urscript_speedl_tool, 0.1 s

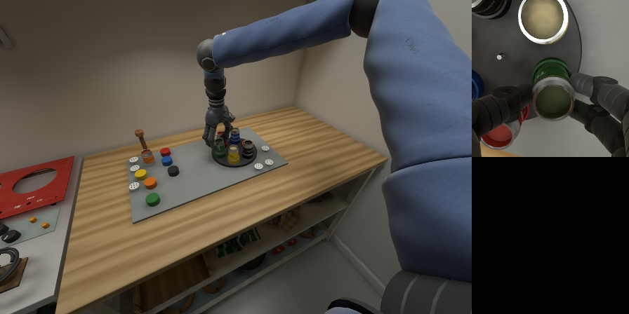R -74 479 676, 0 100 0, -67 0 -74, 33, tips 0 -28 175, 15 28 178, -15 27 177. Base. Camera 1433, 0 64 77, 100 0 0

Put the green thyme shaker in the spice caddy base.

speedl(in_tool([0.004, 0.000, 0.027, 0.00, 0.00, 0.00]), a=5)
rq_move(224)
set_thumb([0.000, 0.000, 0.000])
set_index([0.000, 0.000, 0.000])
set_middle([0.000, 0.000, 0.000])
set_base([0.000, 0.000, 0.00])
